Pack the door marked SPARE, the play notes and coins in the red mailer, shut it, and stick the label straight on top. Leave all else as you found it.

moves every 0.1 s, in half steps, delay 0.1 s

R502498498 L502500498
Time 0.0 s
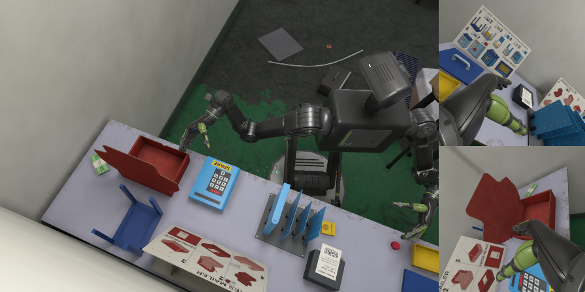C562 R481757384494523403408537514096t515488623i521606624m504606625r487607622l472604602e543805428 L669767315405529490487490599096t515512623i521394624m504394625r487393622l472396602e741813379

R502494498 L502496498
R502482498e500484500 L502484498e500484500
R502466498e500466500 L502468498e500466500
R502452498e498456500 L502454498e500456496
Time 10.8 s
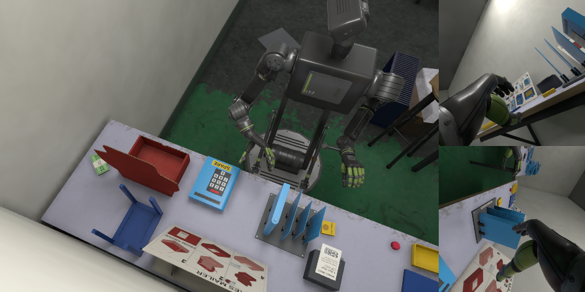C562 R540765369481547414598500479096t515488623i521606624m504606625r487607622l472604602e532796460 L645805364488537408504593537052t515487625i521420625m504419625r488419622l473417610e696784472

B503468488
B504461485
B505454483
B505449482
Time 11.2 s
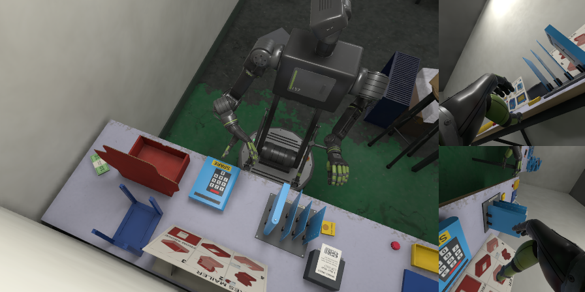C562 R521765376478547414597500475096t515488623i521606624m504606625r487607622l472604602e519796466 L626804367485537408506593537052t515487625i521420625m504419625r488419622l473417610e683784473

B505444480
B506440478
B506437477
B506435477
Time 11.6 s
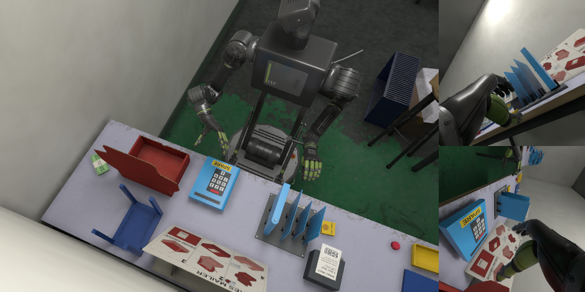C562 R491765389473547416595500469096t515488623i521606624m504606625r487607622l472604602e496796478 L596805373479537409508593536052t515487625i521420625m504419625r488419622l473417610e660784475

B506435477
B506436476
B506437477
B506440478
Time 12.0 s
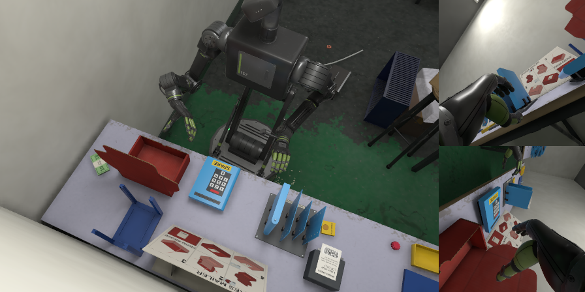C562 R458765406467547418593500463096t515488623i521606624m504606625r487607622l472604602e470796495 L561804382473537411511593535052t515487625i521420625m504419625r488419622l473417610e634784479

R500498498 B505444480
B505448481
B505453483
B504459485
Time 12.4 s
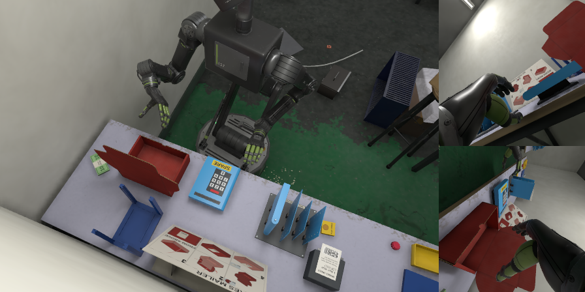C562 R432765422462547420590500457096t515488623i521606624m504606625r487607622l472604602e448796510 L533804392468537413513593535052t515487625i521420625m504419625r488419622l473417610e610784485

B503467488
B503474491
B502483494
B501491497
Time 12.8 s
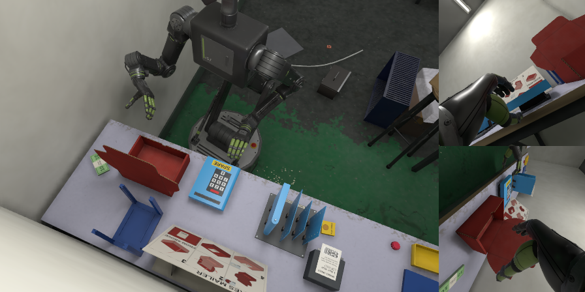C562 R417765432460547421589500454096t515488623i521606624m504606625r487607622l472604602e435796520 L518804399465537414514593534052t515487625i521420625m504419625r488419622l473417610e597784489

hold
hold
hold
hold
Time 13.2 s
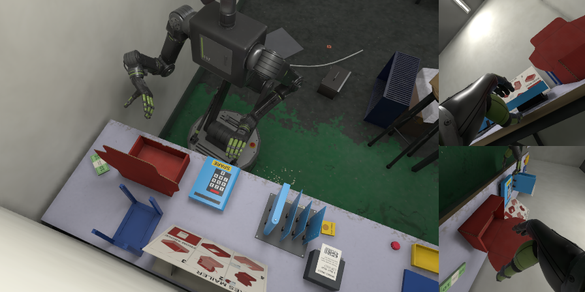C562 R417765432459547422589500454096t515488623i521606624m504606625r487607622l472604602e433796522 L517805399464537414514593534052t515487625i521420625m504419625r488419622l473417610e595784489

hold
L492496483
L485492464500502500500
L482492456e491522465
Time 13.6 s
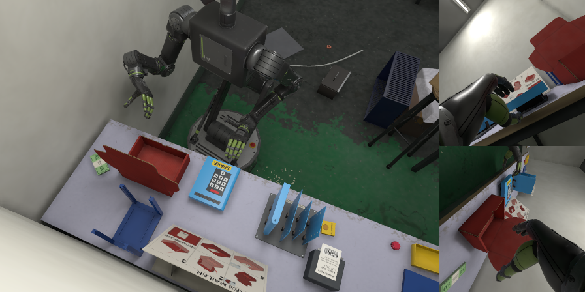C562 R416765432459547422589500454096t515488623i521606624m504606625r487607622l472604602e433796522 L515804397464537414514593534052t515487625i521420625m504419625r488419622l473417610e594785489

L480494454502502500500e494522457
L480496454e487520463
L482498458
L485500464
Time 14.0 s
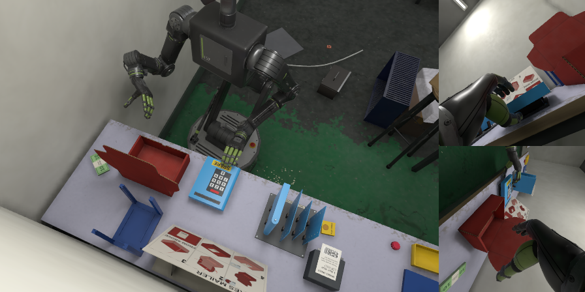C562 R416765432459547422589500454096t515488623i521606624m504606625r487607622l472604602e433796522 L511803387463538415515593534052t515487625i521420625m504419625r488419622l473417610e591790481

L489498471
L494498483
hold
hold
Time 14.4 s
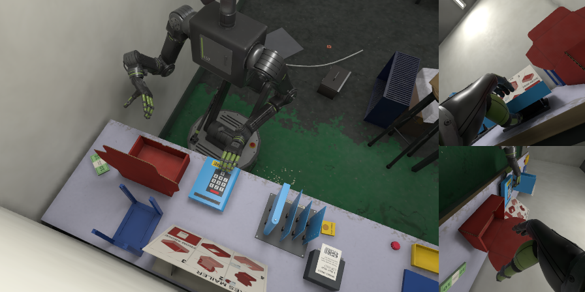C562 R416765432459547422589500454096t515488623i521606624m504606625r487607622l472604602e433796522 L509803382463538415515593535053t515487625i521420625m504419625r488419622l473417610e587793477

hold
Li500505500m500505500r500505500l500504500
L500498500
Li500505500m500505500r500505500l500503500
Li500505500m500505500r500505500l500503500
Li500505500m500505500r500505500l500504500
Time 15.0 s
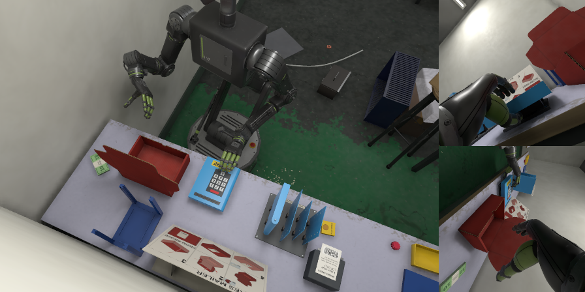C562 R416765432459547422589500454096t515488623i521606624m504606625r487607622l472604602e433796522 L509803382463538415515593535047t515487625i521425625m504425625r488424622l472421610e587793477

Li500505500m500505500r500505500
Li500505500m500505500r500505500l500504500
Li500505500m500505500r500505500l500504500
Li500505500m500505500r500505500l500504500
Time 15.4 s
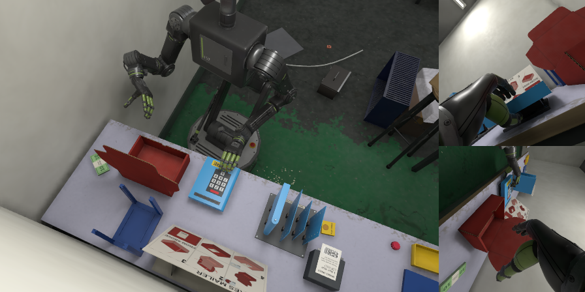C562 R416765432459547422589500454096t515488623i521606624m504606625r487607622l472604602e433796522 L509803382463538415515593535041t515487625i521432625m504432625r488431622l472426610e587793477

Li500505500m500505500r500505500l500504500
L500500500i500505500m500505500r500505500l500505500
Li500505500m500505500r500505500l500505500
Li500505500m500505500r500506500l500506500
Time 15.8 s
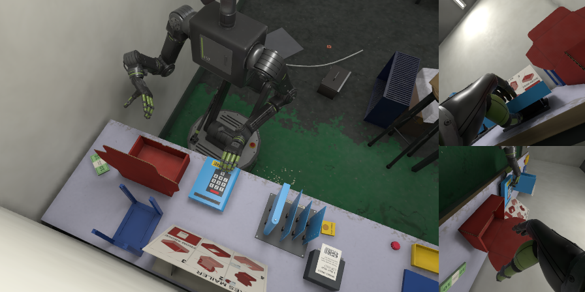C562 R416765432459547422589500454096t515488623i521606624m504606625r487607622l472604602e433796522 L509803382463538415515593535034t515487625i521438625m504438625r488438622l472432610e587793477

Li500505500m500505500r500506500l500506500
Lt500490499i500503499m500501499r500505500l500509500
Lt500487499
L500498500498500500500t500487499i500504499m500502499r500502499l501506500
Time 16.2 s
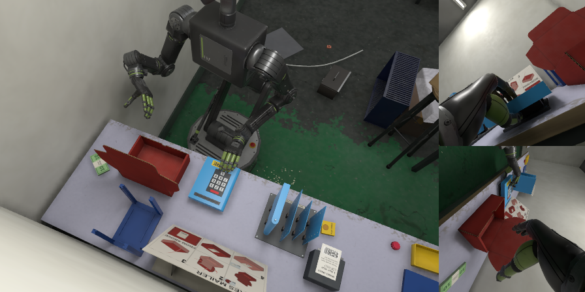C562 R416765432459547422589500454096t515488623i521606624m504606625r487607622l472604602e433796522 L509803382463537415515593534029t515485624i521441625m504440625r487443622l472441610e587793477

L502486502492500503500i500505499m500505499r500504498
L504472504485500507500t500491499i500506498
L504462504483502508500t501489498i499508497m500506498l500502499
L505458507483502508500t501487498i499508498m500505499r501504499l500502500
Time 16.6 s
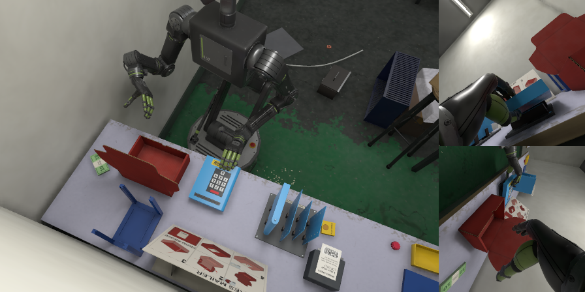C562 R416765432459547422589500454096t515488623i521606624m504606625r487607622l472604602e433796522 L509799383462529412512596527023t515481624i521444625m504443625r487444622l473445610e589792476

L507448511487508507500t501486498l500502500
L511438513491514505500t500485498i500508498
R502498500 L517430514492518503500t500484497i500509497m500504498r500503499l500502499
L517426514494520503500t499483497i499511496
